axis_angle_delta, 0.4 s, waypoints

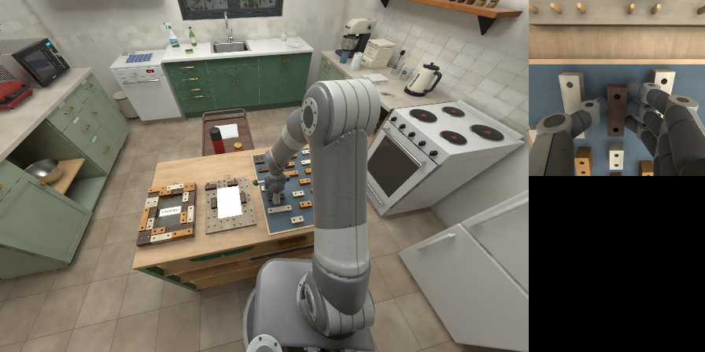R 505 132 47, 1 1 -100, 98 19 1, 24, tips 0 -25 176, 30 22 178, 0 22 178, -30 23 178. Base. Camera 16 160 814, 63 3 -78, 4 -100 0

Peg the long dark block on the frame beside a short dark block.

position: 0.5 1.3 2.9; rotation: 0.00 -0.01 -1.00 15.8; gripper: 0.9; thumb: 0.0 0.9 -0.3; index: 0.0 -0.4 -0.1; middle: 0.0 -0.4 -0.1; ring: 0.0 -0.3 -0.1
base: 0.0 0.0 0.0
